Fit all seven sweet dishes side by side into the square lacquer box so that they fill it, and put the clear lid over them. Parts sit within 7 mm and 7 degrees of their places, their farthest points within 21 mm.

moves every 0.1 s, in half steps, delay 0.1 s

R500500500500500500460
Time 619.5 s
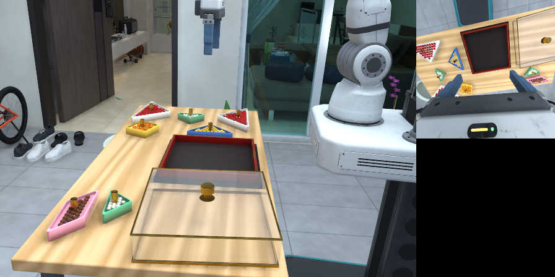C522 R502538499500600500485500401110e587444508

R503506511500500500460
R508516526500500500460
R517530550500500500460
R524544572500500500460
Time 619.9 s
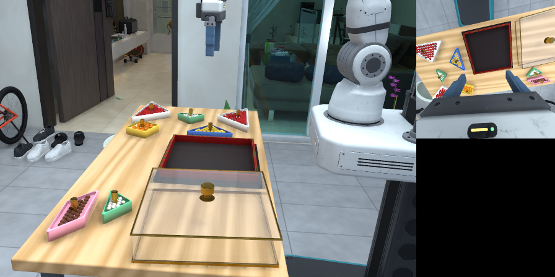C522 R503541503500600500485500401088e588444508

R529554588500500500460
R530558592500500500460
R530558592500500500468
R532558593
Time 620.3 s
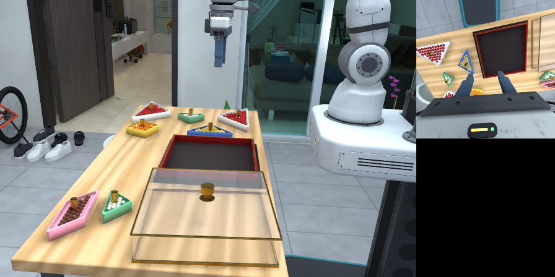C522 R509552521500600499485499401052e587444512

R532558593503500500500
R532558593
R529556593
R530558595
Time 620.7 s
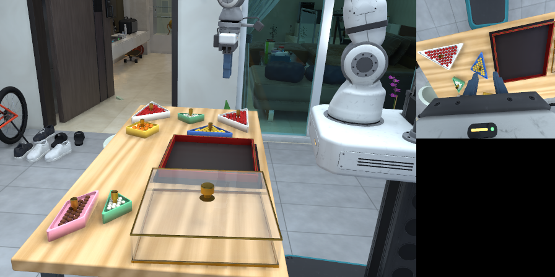C522 R515564541500600500485500401033e583445517

R530558595
R530558592
R530558592
R530558595
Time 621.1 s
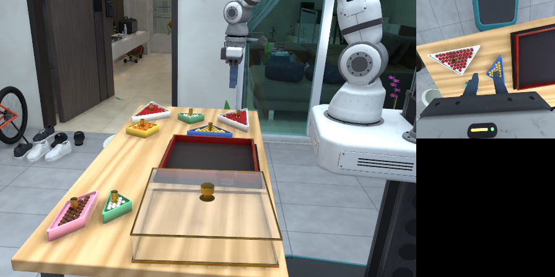C522 R522577560500600499485499401033e576448527

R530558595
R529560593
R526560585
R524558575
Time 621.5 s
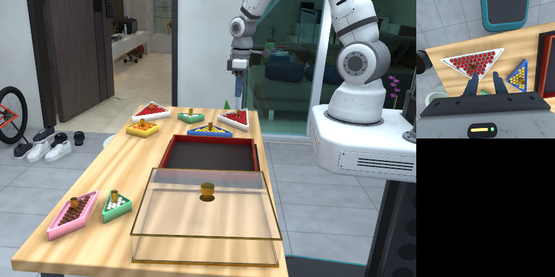C522 R528589580500600499485499401033e570455541

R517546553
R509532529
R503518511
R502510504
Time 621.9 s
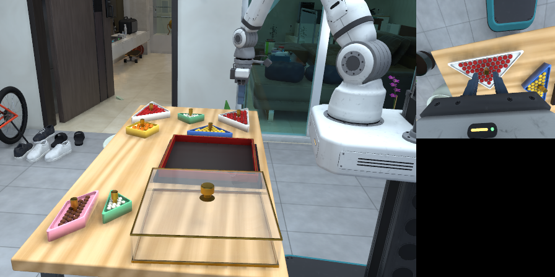C522 R531598589500600500485500401033e566461552

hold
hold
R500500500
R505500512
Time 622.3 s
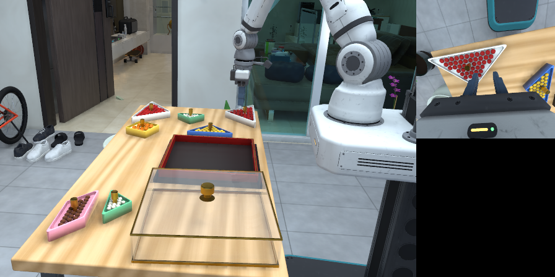C522 R531599590500600500485500401033e566462553

R510506525
R511526529
R508548521
R505550510
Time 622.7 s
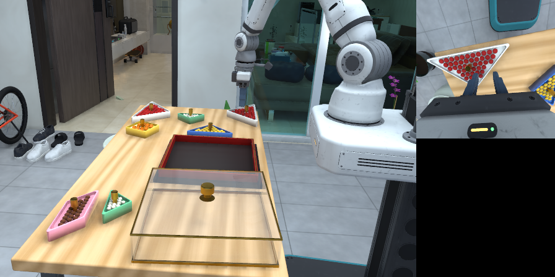C522 R533603594500600500485500401033e565464557

R502538504
R501518501
R500506500
hold
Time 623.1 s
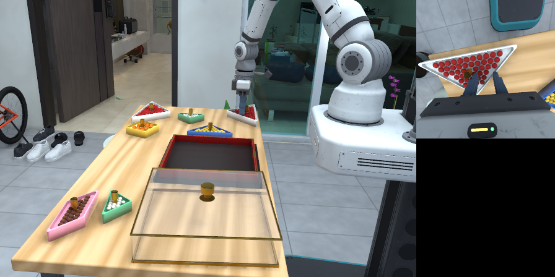C522 R533609595500600500485500401033e562469562

R500500500500500500467
hold
hold
hold
hold
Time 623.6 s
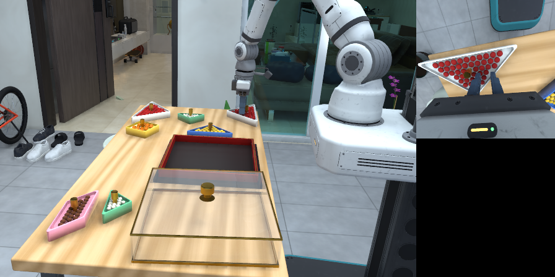C522 R533610595500600500485500401017e562469562

hold
hold
hold
R500480500500500500533
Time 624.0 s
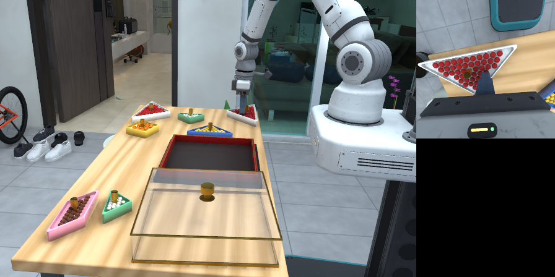C522 R533609595500600500485500401000e562469562

R501456501
R505430507
R511420518
R520450534
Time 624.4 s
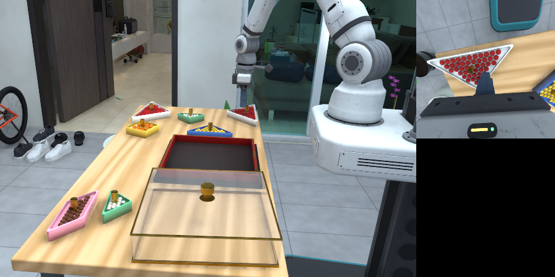C522 R533601596500600500485500401000e566464558

R528494544
R522520536
R509520517
R503514503
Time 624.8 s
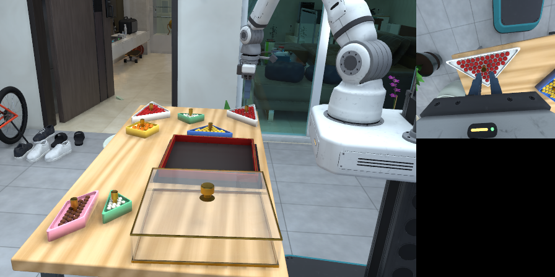C522 R538597603500600500485500401022e571463559

R500508500
hold
R500500500
hold
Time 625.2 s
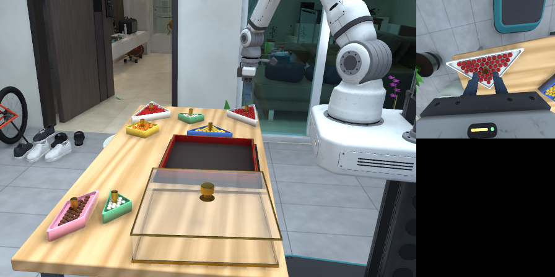C522 R538599604500600500485500401033e570464560

hold
R500512500
R500524500
R500534500
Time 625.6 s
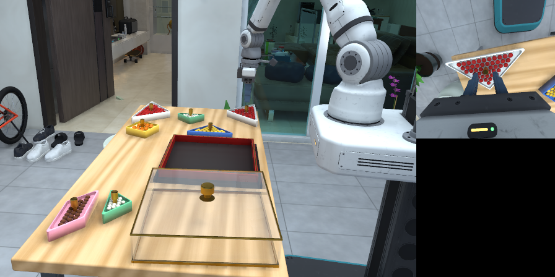C522 R538600604500600500485500401033e570464561

R500538500
R501536499
R501528499
R500514500
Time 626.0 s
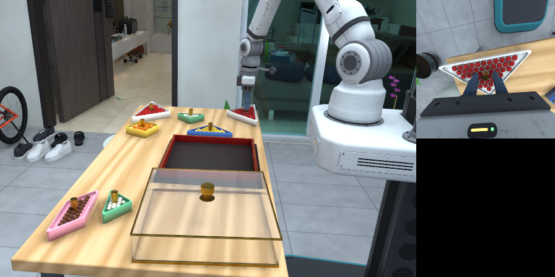C522 R538608604500600500485500401033e567469565

R500504500
hold
R500500500500500500467
hold
hold
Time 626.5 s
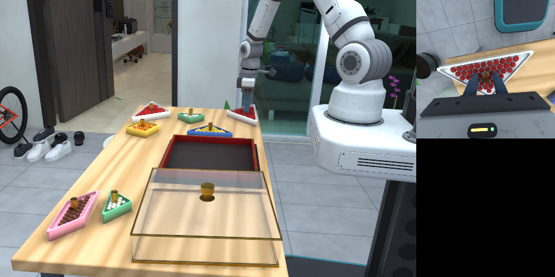C522 R538609604500600500485500401033e566470566

hold
hold
hold
hold
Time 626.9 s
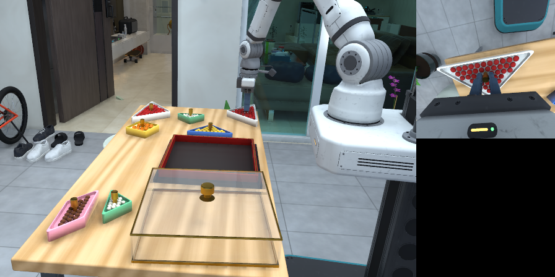C522 R538609604500600500485500401014e566470566

hold
R499482489
R496468472
R493460439
R488464411
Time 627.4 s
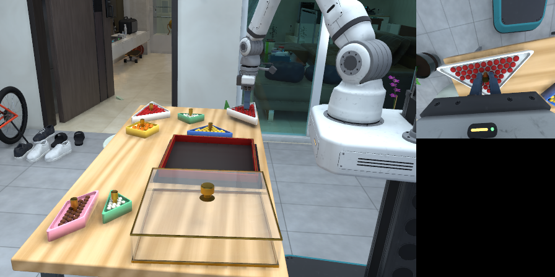C522 R538605600500600500485500401014e567467563

R486472393
R484480386499500501500
R484484386
R484484386
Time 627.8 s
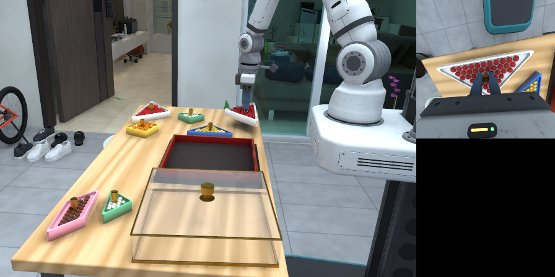C522 R534600574500600500484500401014e566458546

R484486386
R484486386
R484486386
R483484385
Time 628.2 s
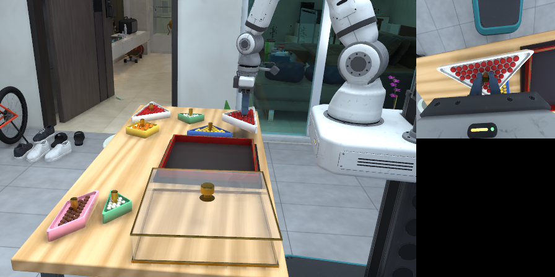C522 R532597553500600500484500401014e565455536

R484486383
R483486385
R484486386
R484484386
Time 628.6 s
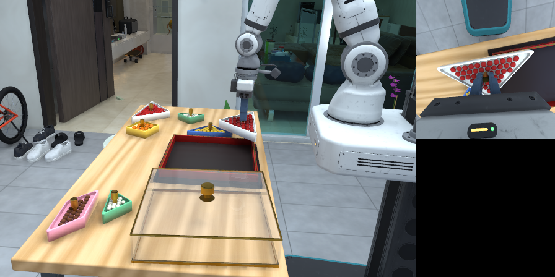C522 R528595529500600500484500401014e566452522

R484486383
R483490385
R485498395
R487506410
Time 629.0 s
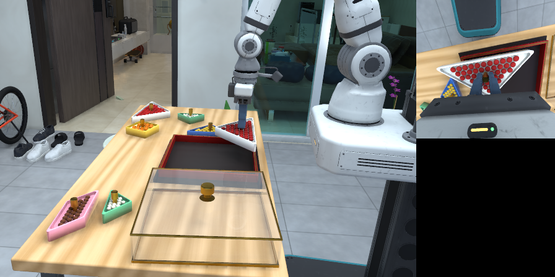C522 R526593505500600500484500401014e567450509

R490512440
R494516471
R498512490
R497506497
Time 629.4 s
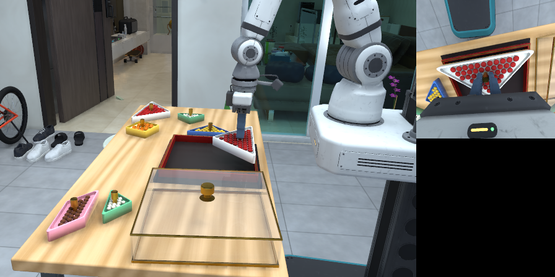C522 R524596495500600500484500401014e563452502

R499502499
hold
hold
hold
R500504497
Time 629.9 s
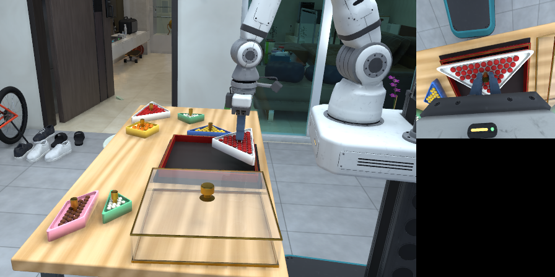C522 R524597494500600500484500401014e561453502

R498512496
R497520497
R499524499
R503524500
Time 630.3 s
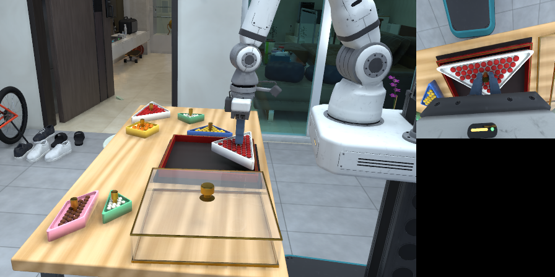C522 R524600494500600500484500401014e558455501

R506522500
R504518501
R503514500
R503508500
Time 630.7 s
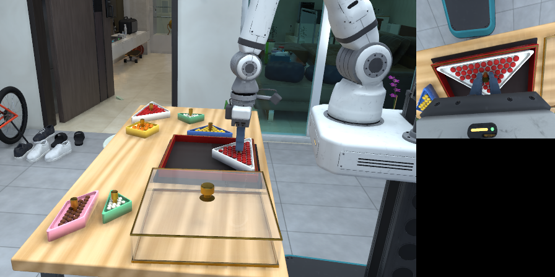C522 R524605494500600500484500401014e553458500

R501506499500500500519
hold
hold
hold
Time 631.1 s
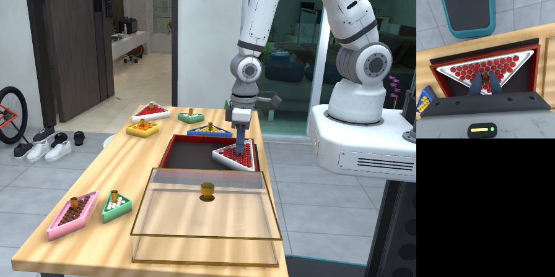C522 R524606494500600500484500401023e552459500

hold
hold
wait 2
R501480501
R499456504
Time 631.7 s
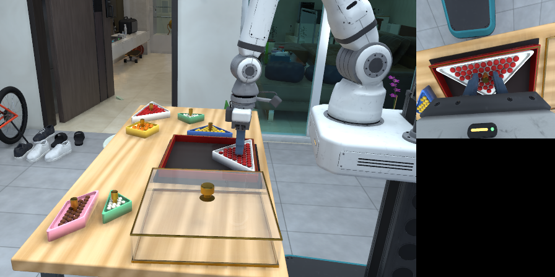C522 R524606494500600500484500401033e552459500

R492430515
R480416528
R462428552500506500500
R446450572500512500500
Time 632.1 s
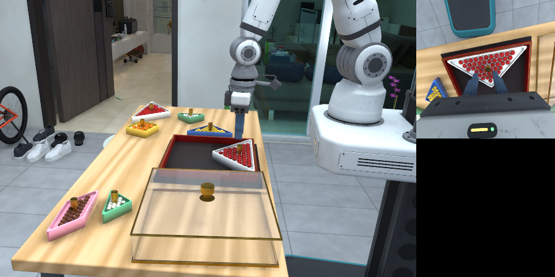C522 R522593497500600500484500401033e564452504

R436480585501514499500
R435498590501516499500
R435508593500518500500
R435510593500518500500
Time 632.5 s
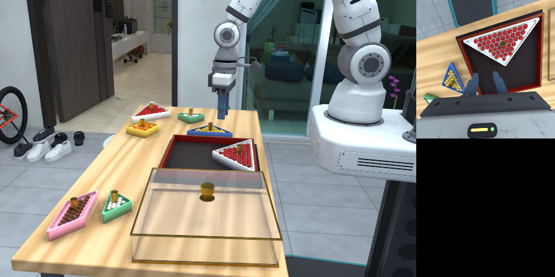C522 R510587513500600500475500403033e563452512

R434512591501518501500
R435512590501518501500
R435510590501518501500
R434510591503518500500
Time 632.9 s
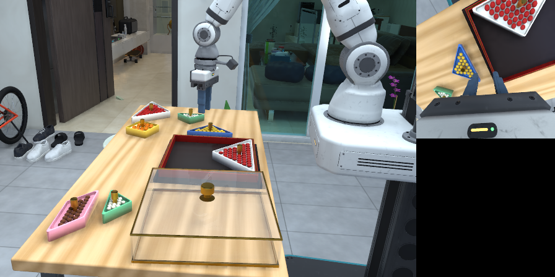C522 R496589532500600499462499407033e553458521

R434510591501518499500
R435510590500518500500
R435508590501518501500
R435508590501516501500
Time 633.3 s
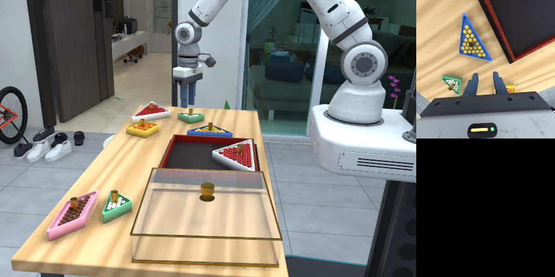C522 R482591552501600499450500413033e544467531

R435510590501516501500
R434510591500518500500
R435508590500518500500
R435510590501518501500
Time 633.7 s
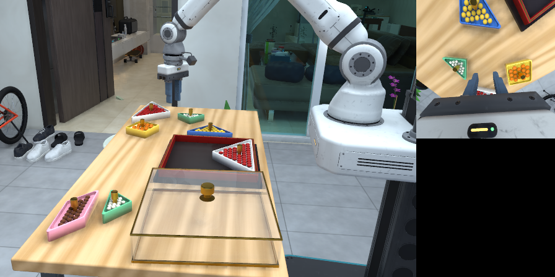C522 R466593573501600499438500421033e534482544

R435510590501516501500
R437512588501514501500
R442516579
R451520569501504501500
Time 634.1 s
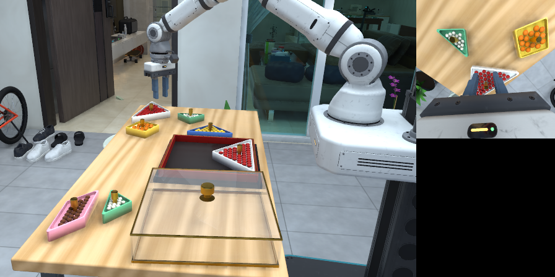C522 R454595589501600500431500428033e528495552

R468518544
R483516522
R493508507
R497506503
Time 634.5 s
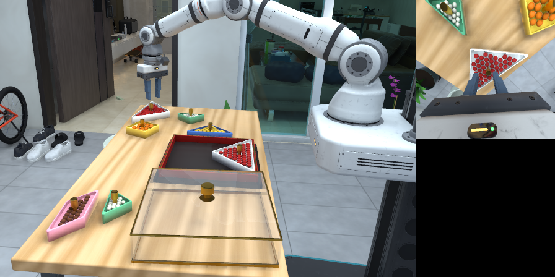C522 R447600600500600500429500429033e523510557

hold
hold
hold
hold
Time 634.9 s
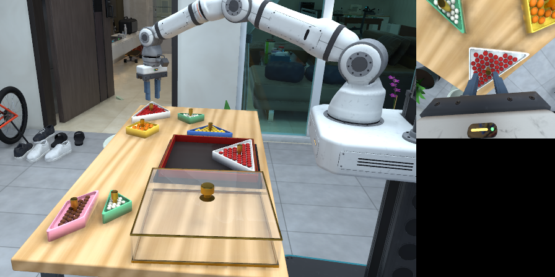C522 R446600600500600500429500429033e523511557

R497516494
R492532490
R494542492
R497540497
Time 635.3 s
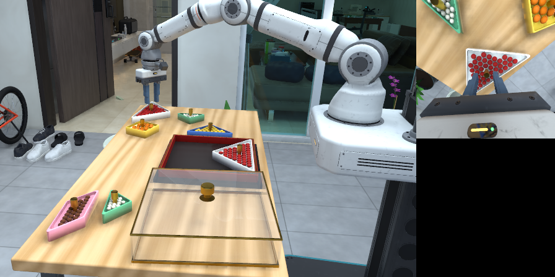C522 R445605599500600500429500429033e522513557

R500524500
R500508500
hold
R500500500500500500467
hold
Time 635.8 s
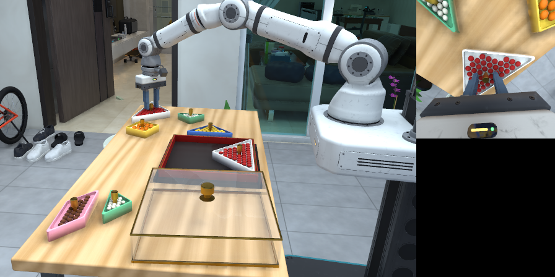C522 R445609599500600500429500429033e521516557

hold
hold
hold
hold
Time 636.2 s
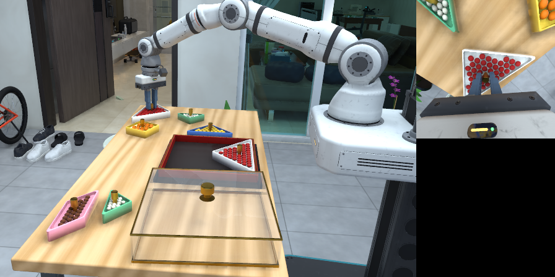C522 R445609599500600500429500429015e521517557

hold
hold
R501478499
R504456493
R510428477499498501500
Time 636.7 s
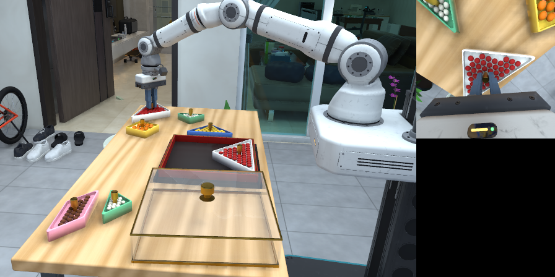C522 R445607599500600500429500429014e522516557

R519414458500494500500
R528426436500482500500
R537454420500470500500
R541480413500464500500
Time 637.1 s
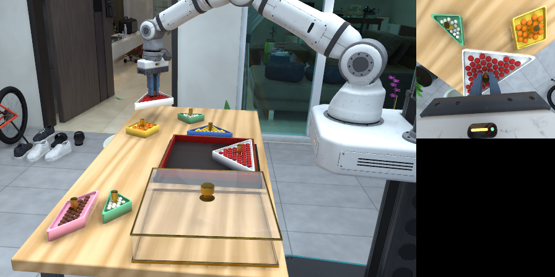C522 R450593588500600500436500423014e526499552

R541490413500462500500
R539496414499462499500
R538496416499462499500
R538498416500462500500
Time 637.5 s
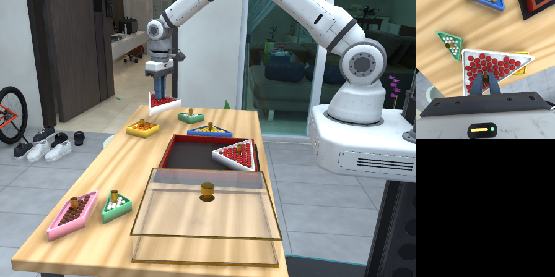C522 R458591570500600500460500408014e531484542

R540496417500462500500
R541496416500462500500
R538498416500462500500
R538498416500462500500
